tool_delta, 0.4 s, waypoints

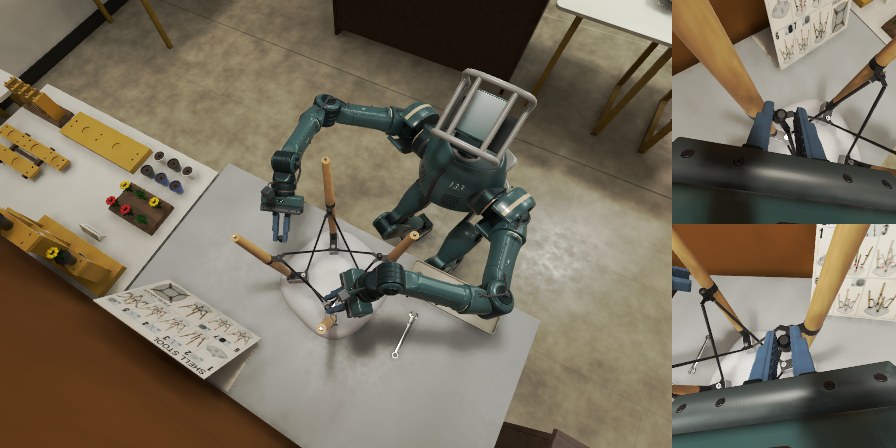R -213 947 380, -13 57 -81, -99 -1 15, 16. L -70 955 192, -70 71 -13, -18 0 98, 25. Base. Camera 2003, -5 91 40, 100 6 0

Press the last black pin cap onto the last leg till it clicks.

R492507514498504503485 L500500500500500500500 B500499500
